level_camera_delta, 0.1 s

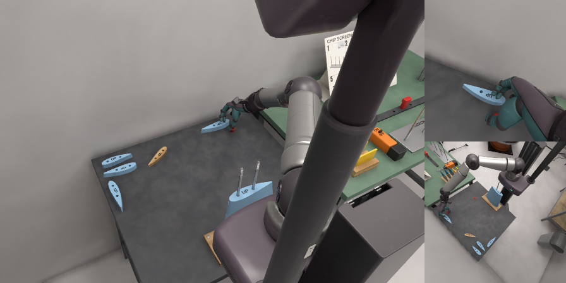R 106 1002 1113, -31 94 -15, -44 0 90, 44, tips 15 18 125, 24 76 125, 6 77 126, -10 40 66, -21 39 60. Base. Camera 1041, 3 71 71, 100 -4 0

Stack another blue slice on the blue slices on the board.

R498494520500500500499t500500500i500500500m500499500r500500500l500501500
